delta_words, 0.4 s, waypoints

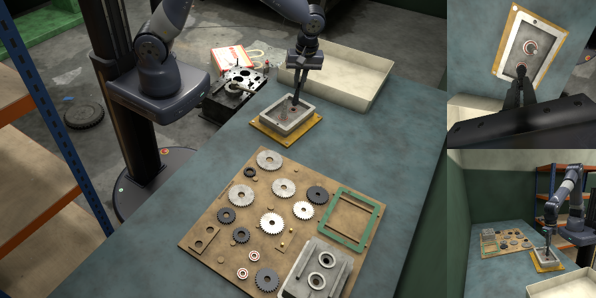R 258 658 914, 0 100 0, -100 0 8, 9. Base. Camera 811, 0 73 68, 100 0 0

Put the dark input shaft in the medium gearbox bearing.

R down 14 away 4 tipaway 0 close 9 B500500500
